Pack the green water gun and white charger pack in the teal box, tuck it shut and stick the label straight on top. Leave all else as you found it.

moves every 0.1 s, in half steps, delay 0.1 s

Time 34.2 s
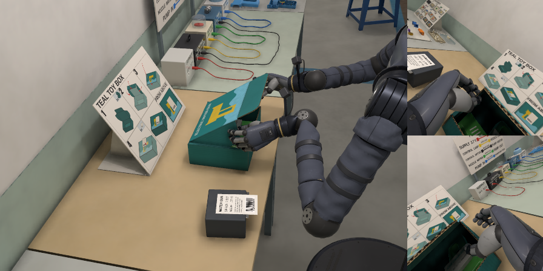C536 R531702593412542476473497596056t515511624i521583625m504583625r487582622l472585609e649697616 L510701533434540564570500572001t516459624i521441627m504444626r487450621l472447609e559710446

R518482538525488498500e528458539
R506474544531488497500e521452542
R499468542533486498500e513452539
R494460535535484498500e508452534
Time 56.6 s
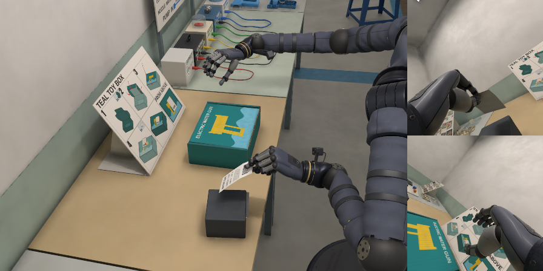C536 R499688598443567452449426457056t515511624i521582625m504582625r487583621l472585609e614673623 L517693483410541511541591496000t515459624i517449625m506456565r490459557l479459552e576684396

L494498604500506500500t502491497m500499499r499499499l500500499
L494498604502506500500e491574596
L494498604502506500500e485562599
L492498602502508500500
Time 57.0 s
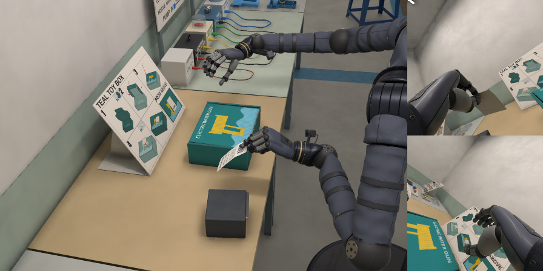C536 R499688598443567452449426457056t515511624i521582625m504582625r487583621l472585609e614672623 L516692504410541513541591495000t515459624i517449625m506456563r490458556l478458551e577704416

L492500602
L494500603500506500500
L494498604500506500500
L494498603502506500500e483518597
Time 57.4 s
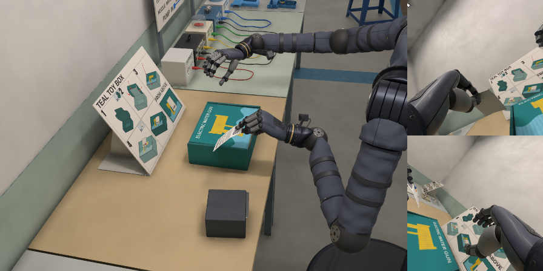C536 R499688598443567452449426457056t515511624i521582625m504582625r487583621l472585609e614672623 L514692529410541517540591494000t515459624i517449625m506455563r490458556l478458551e575715443

L494498603502506498500e483512595
L494498601500506498500e486506593
L494498601500506500500e488498591
L495498595502506500500
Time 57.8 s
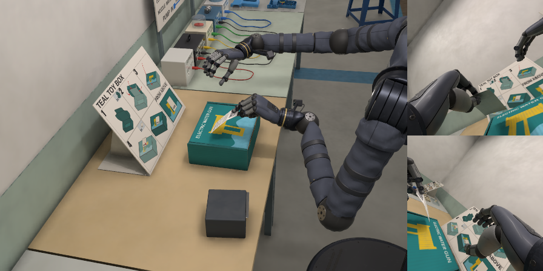C536 R499688598443567452449426457056t515511624i521582625m504582625r487583621l472585609e614673623 L513691549411541520541591493000t515459624i517449625m506455563r490458556l478458551e572717459

L495496586
L496498568500504500500
L498498546500504500500
L500500524
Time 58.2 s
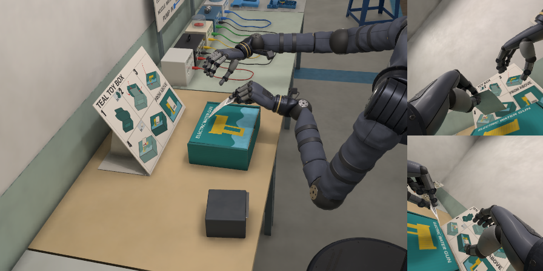C536 R499688598443567452449426457056t515511624i521582625m504582625r487583621l472585609e614673623 L511691568412541523540591492000t515459624i517449625m506455563r490458556l478458551e570714477

hold
L500500500t503490496r500499500
hold
hold
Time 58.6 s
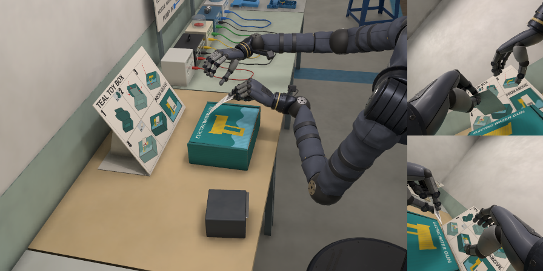C536 R499688598443567452449426457056t515511624i521582625m504582625r487583621l472585609e614673623 L511691570412541524540591492000t515459623i517449625m506455563r490457556l478458551e570714478

L500502498502500498500
L500506498504498499500
L501514496509496497500
L501520496511496496500
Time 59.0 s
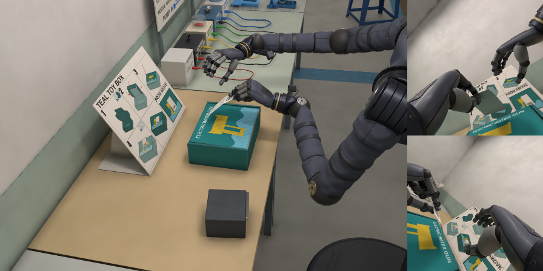C536 R499688598443567452449426457056t515511624i521582625m504582625r487583621l472585609e614673623 L511691570412541524541591494000t515459623i517449625m506455563r490457556l478458551e571714478

L499524496511496496500
L499528496511496498500
R498502498 L503530496
R499504494 L507530497504500499500
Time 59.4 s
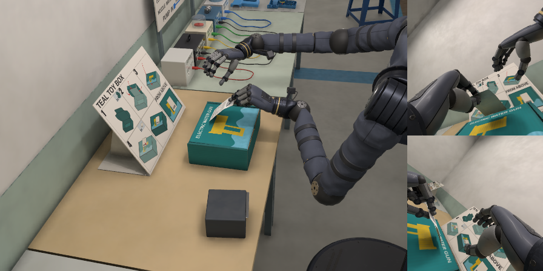C536 R499688598443567452449426457056t515511624i521582625m504582625r487583621l472585609e614673623 L511697569412541525543590503000t515459623i517449625m506455563r490457556l478458551e573715478

R497512485 L509528497
R494520475 L511528496
R492528462 L513528496
R492532456 L511528496
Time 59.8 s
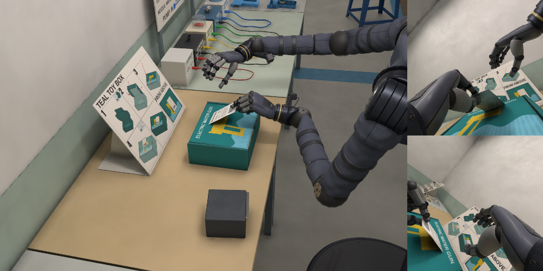C536 R498691594443567452449426457056t515511624i521582625m504582625r487583621l472585609e613675621 L514703569412541526543590504000t515459623i517449625m506455563r490457556l478458551e575716477

R492534456 L509526497
R491530460 L507522497
R493522472 L504516499
R497514481 L502510500
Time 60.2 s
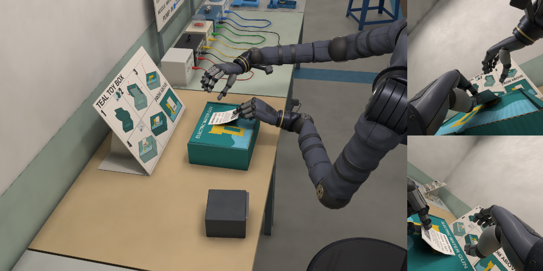C536 R496697586443567452449426457056t515511624i521582625m504582625r487583621l472585609e612678618 L515708568412541526543590504000t515459623i517449625m506455563r490457556l478458551e576716476

R499506492 L502504500
hold
R500500500
hold
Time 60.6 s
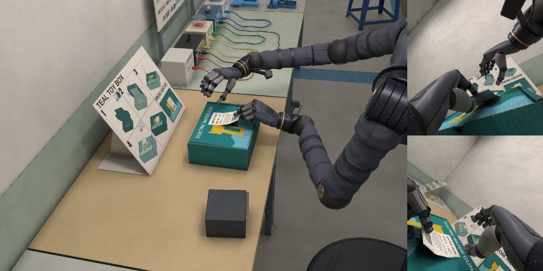C536 R496699583443567452449426457056t515511624i521582625m504582625r487583621l472585609e612679617 L516709568412541526543590504000t515459623i517449625m506455563r490457556l478458551e576716476

hold
R499502494
R499506486
R499510473500498500500
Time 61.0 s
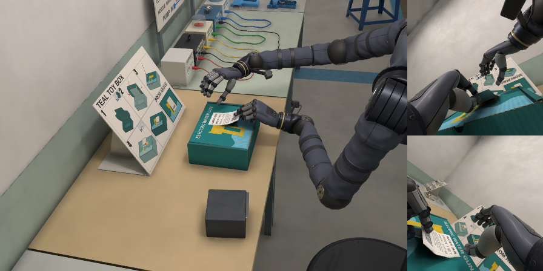C536 R496699583443567452449426457056t515511624i521582625m504582625r487583621l472585609e612680617 L516709568413541526543590504000t515459623i517449625m506455563r490457556l478458551e576716476

R498514465
R497520459
R497524457
R498524465
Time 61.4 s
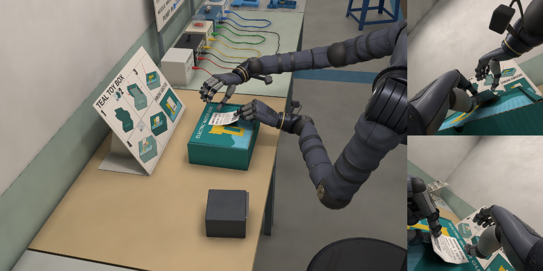C536 R495703575444567451449426456056t515511624i521582625m504582625r487583621l472585609e611683614 L516709568413541526543590504000t515459623i517449625m506455563r490457556l478458551e576716476

R498524475 L500500500
R502526488
R504526499 Lt502493498i501507498
R503526505 Lt501497499i501502499
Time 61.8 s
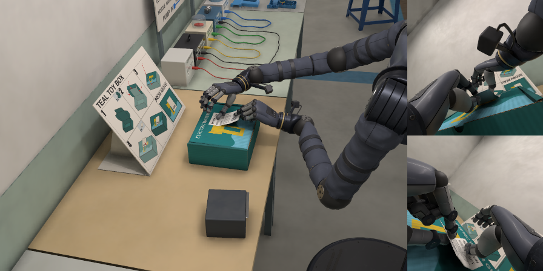C536 R495707571444567451450425457053t515514624i521582625m504582625r487583621l472585609e610685612 L516709568413541526543590504000t515459623i517449625m506455563r490457556l478458551e576716476

R501526504t499492501 Lt500501500i500499500
R500526502t499488501 Lt500502500i500498500
R500524500t498484501 Lt500503500i499497500
Rt498481501 Lt500504500i499495500
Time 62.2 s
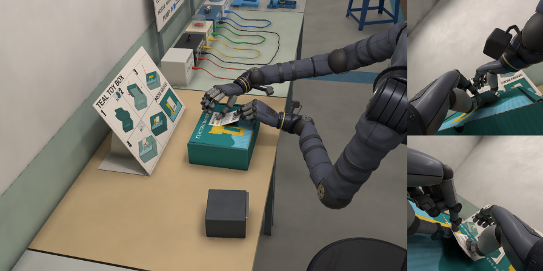C536 R496709572443566451450425457043t517524623i521582625m504582625r487583621l472585609e611686611 L516709568412541526543590504000t515462624i517447625m506455563r490457556l478458551e576716476

Rt498478501 Lt500509500i498490500m500499503r500502503l501502504
R498522500t498475501 L500500500t501510500i499491500m500501504r500503504l500501503
Rt498473500 Lt501509500m500501508r500502506l501502506
Rt497470500 L502500500t502506500m500501505l500500503
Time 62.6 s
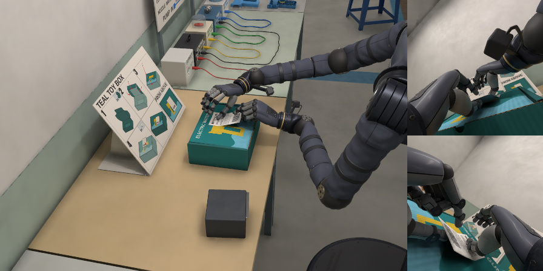C536 R496709572443566451450425457044t516523623i521582625m504582625r487583621l472585609e611686611 L516709568412541526543590504010t514472624i515438625m506456566r490460559l478460554e576716476

Rt497469499 L504502501m500499504l500500503
Rt497468499 L506502501t501501500m500500502r500500502l500500502
Rt497468498 L508502501t501499500m500500502r500500502
Rt497467497 L508500501t501498500m500500502r500500502
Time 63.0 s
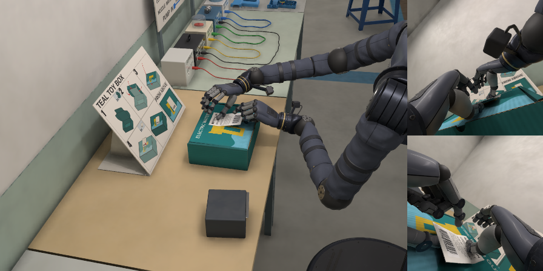C536 R496708571443566451450425457048t516519624i521582625m504582625r487583621l472585609e611686611 L516709567412541526543590505015t515476624i515437625m506456572r490460563l478460558e577716476

L510500500t501497500m500500502r500500502l501500501
Rt498466496 Lt501497500
Rt498468496 L510500502t500497499m500500501
Rt498467496 L510500502t500497499
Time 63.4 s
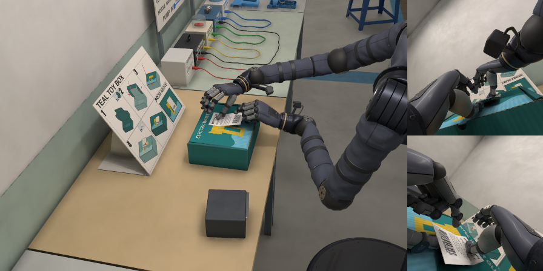C536 R496708571443566451450425457049t516518624i521582625m504582625r487583621l472585609e610685611 L517709567412541526543590505013t516474625i515437625m506456573r490460566l479461559e577717475

Rt498469497 L510500500
Rt499472497 L510498500
Rt499477498 L512498500t499497499
Rt500479498 L512498500e500500498
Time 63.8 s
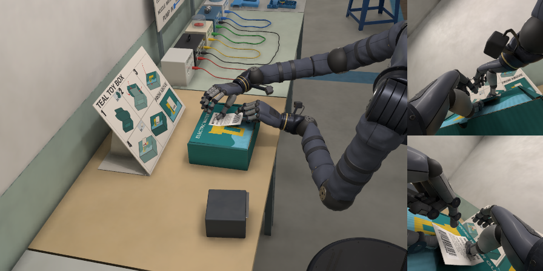C536 R496708571443566451450425457050t516517623i521582625m504582625r487583621l472585609e610685612 L518709567412541526543590505011t516473625i515437625m506456574r490460566l479461559e578717475

Rt499480498 L512500500e500500498
Rt499480499 L510498500t499498499e502502498
Rt498479499 L511498498
Rt498481499 L517496497
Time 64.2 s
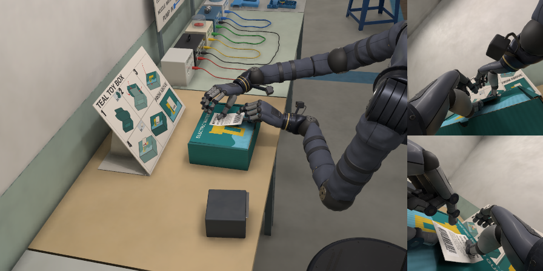C536 R496709572444567451449426456049t517519622i521582625m504583625r487583621l472585609e611685612 L519709567412541526543590504010t515471624i515437625m506456574r490460566l479461559e577717475

L523494496
Rt497480500 L523492494t500499500
Rt498481500 L519494495t500500501
Rt499480500 L515496497
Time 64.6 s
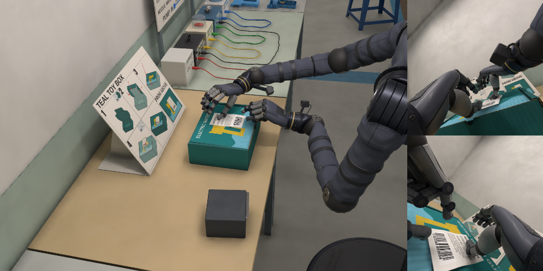C536 R496709571444567452450426456048t516519621i521582625m504583625r487583621l472585609e611685612 L525708565412541526543590504008t515470624i515437625m506456574r490460566l479461559e580718473

L510498500
Rt498480500
hold
L496502501
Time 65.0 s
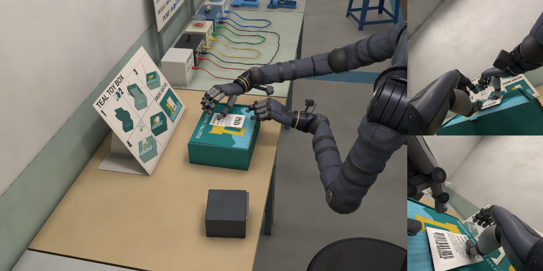C536 R496709571444567452450426456048t517519621i521582625m504583625r487583621l472585609e611685612 L527707565412541526543590504009t515470624i515437625m506456574r490460566l479461559e581718473

hold
R500526500 L496502499t500504500i499496500
R504524499 L493498493498500500500t500513500i499487500
R511522496 L491494482496502499500t501520500i500480500
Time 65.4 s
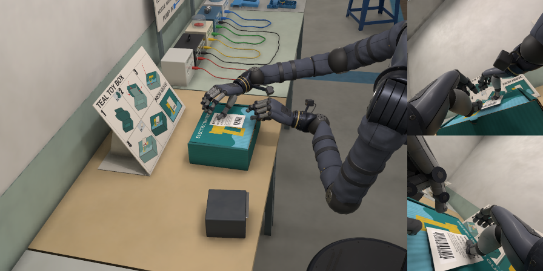C536 R496709571444567451450426456048t516519621i521582625m504583625r487583621l472585609e611685612 L527707565412541526543590504010t515471624i515436625m506456574r490460566l479461559e581718473

R524518492 L488486465496504501500t501525500i500475500
R536514490t502480500 L487480449493508503500t500524500i500474499
R549512486t505479500 L485472434491510503500t500523498i501481499
R558512484t506480500 L483468424489510502500t500515498i501488498
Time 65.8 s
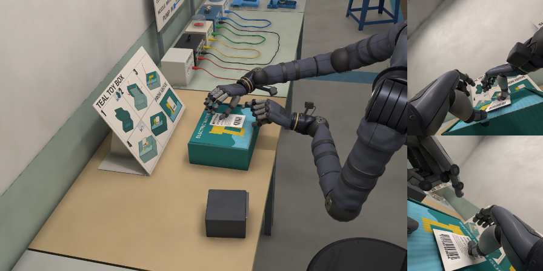C536 R501709570443567452450426456049t511518621i521582625m504583625r487583621l472585609e617687615 L524703556413541528542591499056t515501625i515403625m506456574r490460566l479461559e578718460

R558514482t507481500 L479466421491510505500i500494499e468482405
R552514479t507482500 L477466425491510505500e463474408
R537516474t506483500 L468460438492506501500
R522516469t506485500 L462456451492502497500
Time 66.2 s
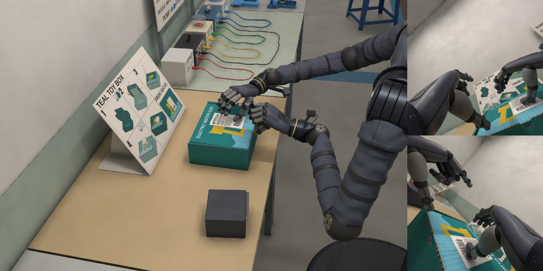C536 R511708567443567452450425456053t514514621i521582625m504583625r487583621l472585609e625687619 L521696542414541531540591490072t515512623i515394624m506456574r490460566l479461559e573715444

R500516467t507483500 L453452467493498495500
R481516472t507486500 L443448480494494491500
R462518483t506485500 L433446490496490487500e454490530
R450520495t503488500 L429446498496490487500e448488544
